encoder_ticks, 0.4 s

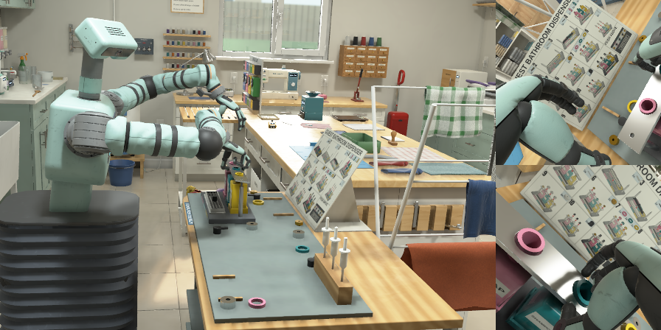R joints 91 14 -69 86 81 -110 123, 502 121 146, 1 4 -100, 100 0 1, 25, tips 13 15 90, 13 67 92, 5 38 53. L joints 75 84 -46 114 109 -84 56, 499 259 274, 0 0 -100, -94 34 0, 61, tips 13 -3 105, 20 -76 106, 6 -76 105. Torso joints 249. Base. Camera 198 -1735 631, 18 95 -24, 98 -17 5
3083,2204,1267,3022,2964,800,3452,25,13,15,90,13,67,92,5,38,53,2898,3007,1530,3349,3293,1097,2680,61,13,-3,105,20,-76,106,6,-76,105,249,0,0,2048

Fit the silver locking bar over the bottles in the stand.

3084,2204,1267,3026,2967,796,3458,10,14,25,88,15,55,88,5,38,53,2897,3009,1531,3351,3293,1098,2681,61,13,-3,105,20,-77,106,6,-76,105,249,0,0,2048
